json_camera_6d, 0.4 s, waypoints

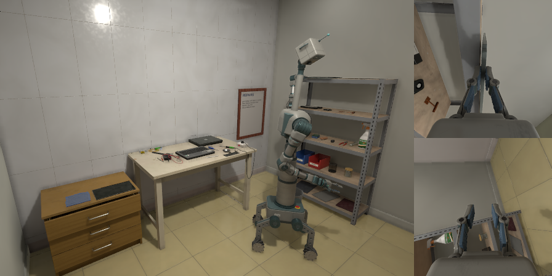R 1101 427 1896, 94 35 -2, -33 90 28, 36. L 1112 -677 2561, 82 -17 54, -1 -96 -28, 8. Base. Camera 1532, 0 -96 -27
{"right": {"position": [1.101, 0.427, 1.896], "rotation": [-0.114, 0.252, -0.961, -0.326, 0.904, 0.276], "gripper": 0.036}, "left": {"position": [1.112, -0.677, 2.561], "rotation": [-0.569, -0.224, 0.791, -0.009, -0.960, -0.278], "gripper": 0.008}, "base": [0.000, 0.000, 0.000]}

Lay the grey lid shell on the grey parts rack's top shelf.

{"right": {"position": [1.101, 0.427, 1.896], "rotation": [-0.114, 0.252, -0.961, -0.327, 0.904, 0.276], "gripper": 0.036}, "left": {"position": [1.111, -0.676, 2.561], "rotation": [-0.570, -0.215, 0.793, -0.023, -0.961, -0.277], "gripper": 0.000}, "base": [0.000, 0.000, 0.000]}
